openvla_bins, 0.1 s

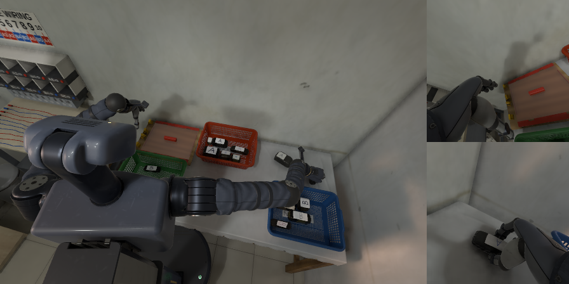R 562 189 1131, 23 40 89, 96 6 -28, 30, tips 15 23 124, 23 68 125, 6 67 125, -9 41 58, -21 40 52. L -365 -120 993, -2 60 80, 1 80 -60, 96, tips 15 12 123, 21 -106 124, 4 -106 125, -13 -107 122, -28 -104 102. Base. Camera 1780, 2 -60 -80

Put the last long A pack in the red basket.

128 126 125 128 128 128 39 128 128 128 128 128 128 128 128 128 128 128 128 128 128 128 128 128 128 128 128 128 255 128 128 128 128 128 128 128 128 128 128 128 128 128 128 128 128 128 128
